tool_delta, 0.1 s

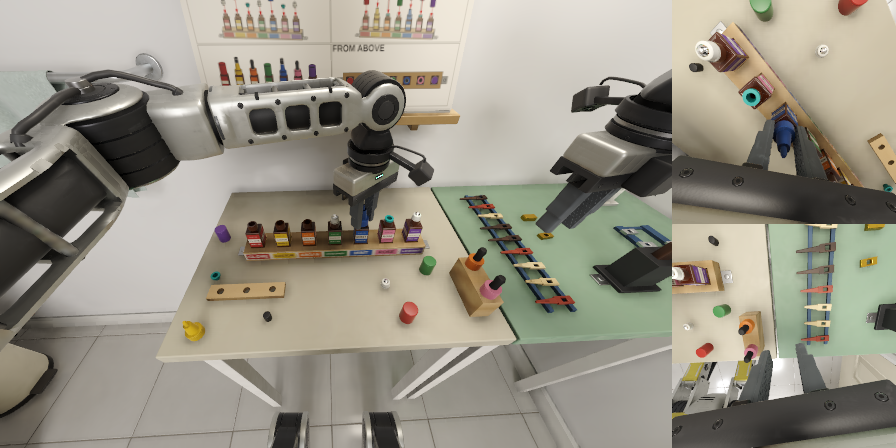R 318 221 228, 0 100 1, 98 0 22, 30. L 52 302 319, 0 100 0, -75 0 -66, 24. Base. Head 0 45. Camera 392, 0 71 71, 100 0 0

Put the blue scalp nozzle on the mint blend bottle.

R500500500 L501501501500500516514 B500500500
